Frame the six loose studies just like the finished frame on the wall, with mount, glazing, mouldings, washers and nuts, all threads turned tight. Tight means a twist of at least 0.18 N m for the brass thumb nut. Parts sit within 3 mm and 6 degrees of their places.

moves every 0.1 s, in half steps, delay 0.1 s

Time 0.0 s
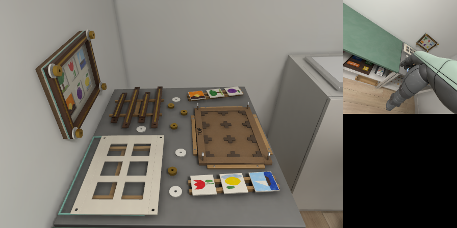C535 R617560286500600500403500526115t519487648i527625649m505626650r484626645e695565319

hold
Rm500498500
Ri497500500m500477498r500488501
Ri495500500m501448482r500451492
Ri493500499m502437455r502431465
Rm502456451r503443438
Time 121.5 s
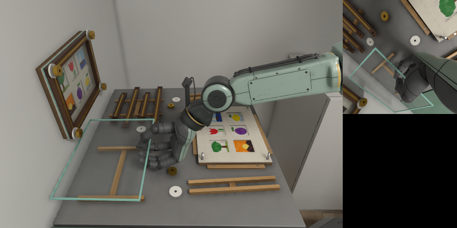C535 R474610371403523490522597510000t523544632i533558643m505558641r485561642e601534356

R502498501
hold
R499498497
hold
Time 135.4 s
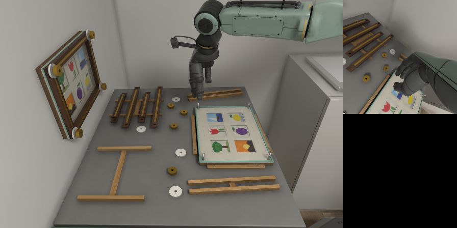C535 R519602428502595469496531595021t520537648i530576649m508578649r486548578e599526379

R501500496m500501500 B501500497
R503500495500498500500 B502500495
R503500492 B503500494
R501500488500498500500 B504500492
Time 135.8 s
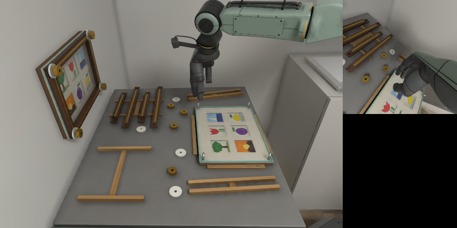C535 R519602429502595469496531595026t520533648i530579650m508579650r486548580e600527379

R501500484 B505500490
R503500481500498500500 B506500489
R501500477500496500500 B506500488
R499500473500494500500 B506500486
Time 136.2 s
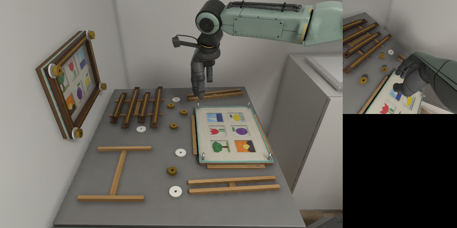C535 R520602430501595469497531595027t520533648i530579650m508579650r486548580e600529379

R501500469500494500500 B507500484
R501500467500494500500 B508500483
R498500463498494499500 B509500482
R496502459498494499500 B510500481
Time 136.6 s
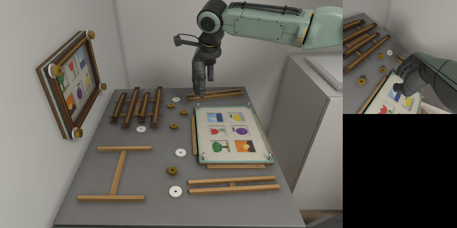C535 R521602432501595470497530595027t520533648i530579650m508579650r486548580e601533380

R496500456500494500500 B510500480
R498500453500492500500 B510500479
R497500450500492500500 B510500479
R496500449500492500500 B511500478
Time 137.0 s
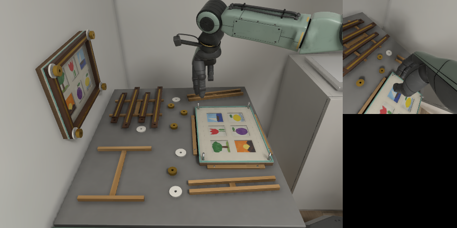C535 R521602433501595470498530595027t520533648i530579650m508579650r486548580e601537380

R494500448497492501500 B511500477
R495502446497490501500 B512500476
R495500446500490500500 B512500476
R495500443500490500500 B512500476
